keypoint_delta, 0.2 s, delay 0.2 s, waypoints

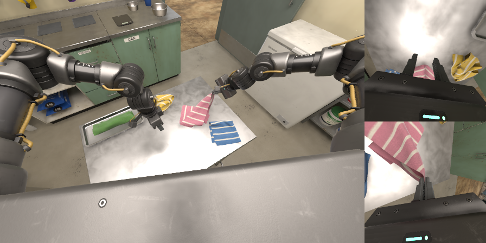R 189 549 511, -35 84 41, -54 -54 65, 2. L -110 562 303, 17 99 3, -49 6 87, 40. Base. Head -7 60. Camera 1535, 1 87 50, 100 -1 0

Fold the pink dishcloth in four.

R546532512487495500491499492 L560507510499501495506498499 B500500500 E501500
